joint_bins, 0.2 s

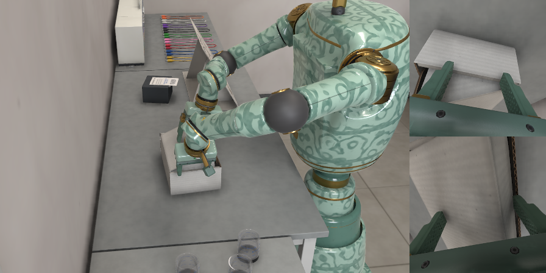R joints 64 17 -70 103 91 -125 24, 467 -32 105, 24 2 -97, -97 -5 -24, 99. L joints 104 35 -124 96 124 -44 -29, 496 112 91, 3 -43 -90, 100 6 0, 69. Torso joints 329. Base. Camera 630 1191 856, -13 -85 -51, -99 15 1

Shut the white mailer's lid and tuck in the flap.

132 124 129 114 145 126 123 235 128 128 128 128 128 128 128 161 128 128 128 128
